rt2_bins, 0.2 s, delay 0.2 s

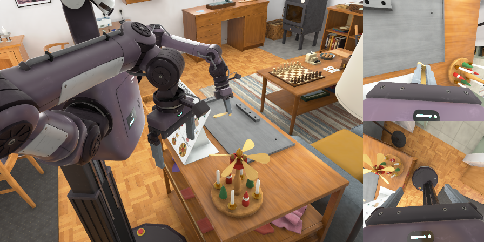R 292 -163 1242, 0 0 -100, -50 -87 0, 110. L 434 430 965, 25 -22 -94, 31 -90 30, 11. Base. Camera 406 -627 1651, -16 81 -57, 99 13 -9

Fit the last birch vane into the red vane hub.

0 128 128 128 128 128 128 0 127 103 134 133 128 100 233 128 128 128
